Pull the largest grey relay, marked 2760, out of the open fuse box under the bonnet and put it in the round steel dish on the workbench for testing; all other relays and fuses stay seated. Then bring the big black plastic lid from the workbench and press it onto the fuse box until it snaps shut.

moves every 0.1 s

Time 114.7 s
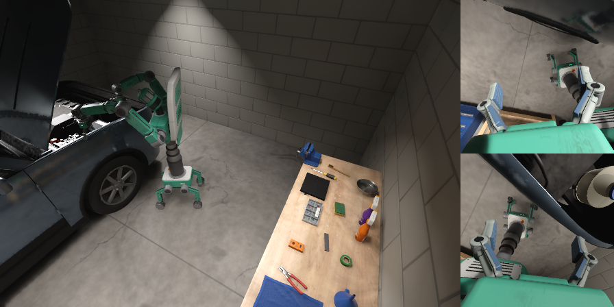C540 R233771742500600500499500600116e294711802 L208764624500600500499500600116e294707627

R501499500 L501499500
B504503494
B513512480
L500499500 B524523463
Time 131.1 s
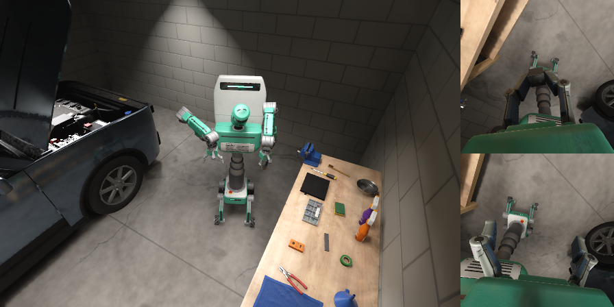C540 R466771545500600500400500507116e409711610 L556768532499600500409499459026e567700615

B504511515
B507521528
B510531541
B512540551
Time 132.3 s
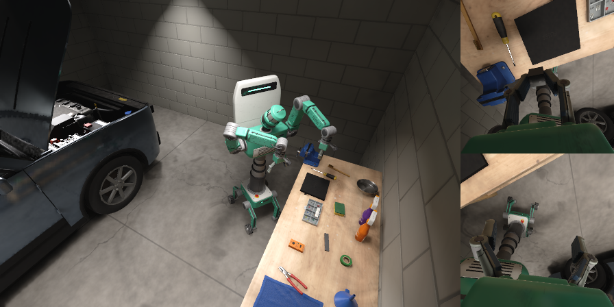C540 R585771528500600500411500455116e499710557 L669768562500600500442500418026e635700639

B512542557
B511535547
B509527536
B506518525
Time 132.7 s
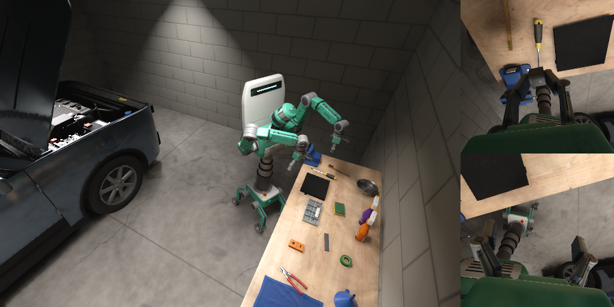C540 R616771534499600500417499444116e529711551 L695768579499600499454499411026e651700651

B502508512
hold
hold
hold
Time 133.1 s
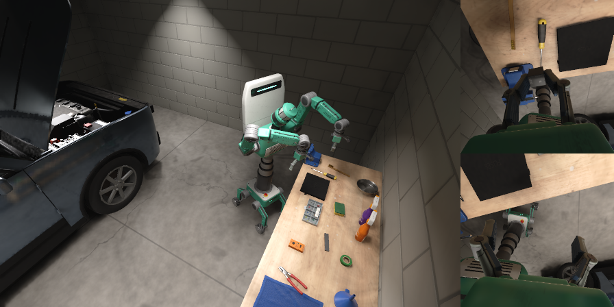C540 R616771534500600500418500443116e532711550 L694768580500600500455500411026e652700653

hold
hold
hold
hold
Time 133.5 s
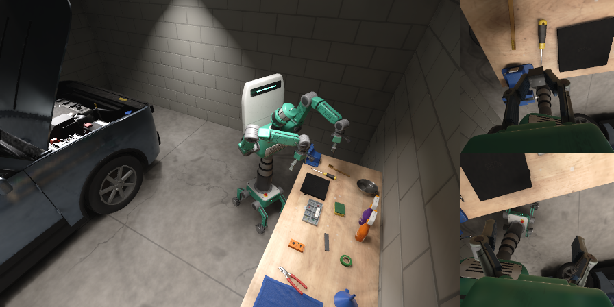C540 R617771535500600500418500443116e533711551 L695768580500600500455500411026e653700653

hold
hold
L508503496499502499500
L517509491498504497500
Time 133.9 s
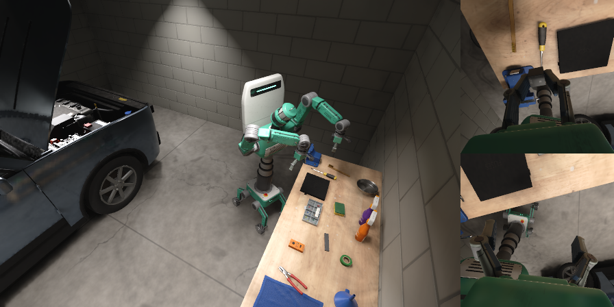C540 R616771535500600500418500443116e533711551 L698769579501600499453500412026e654700653

L528516485496506495500
L536520480495507494500
L539522478494508494500
L539522478494509493500
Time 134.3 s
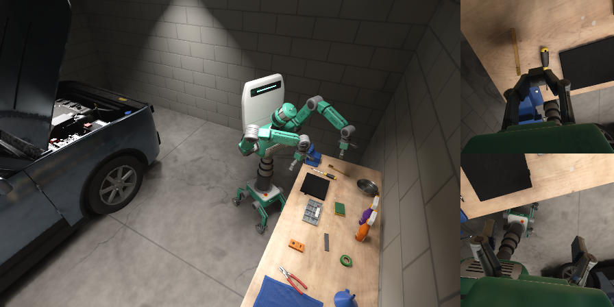C540 R617771534500600500418500443116e533711551 L711778571508599493445498417026e663704646

L538521479494509493500
L538521479494508493500
L539521478494508493500
L539521478494509493500
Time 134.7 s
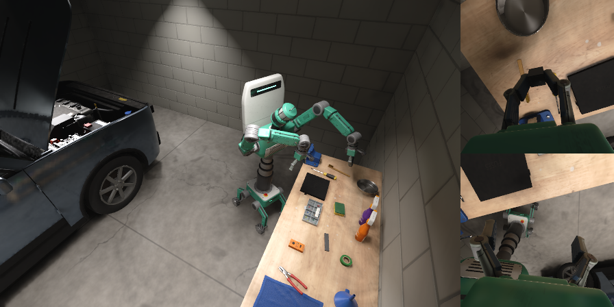C540 R617771535500600500418500443116e533711551 L728787561515597483434498425026e675712639

L538522478494509493500
L538522478493508493500
L538521478493508493500
L537520479494508493500
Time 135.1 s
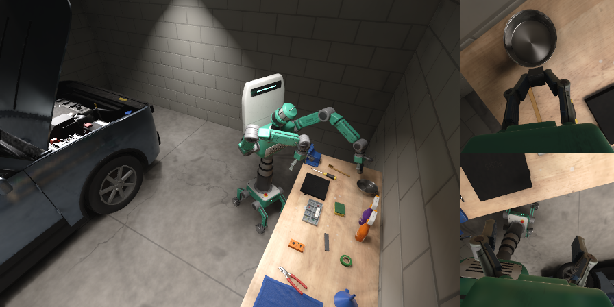C540 R617771535500600500418500443116e533711551 L747799549522593472424498435026e687722633

L530516483495507494500
L521511488496505495500
L511504494
hold
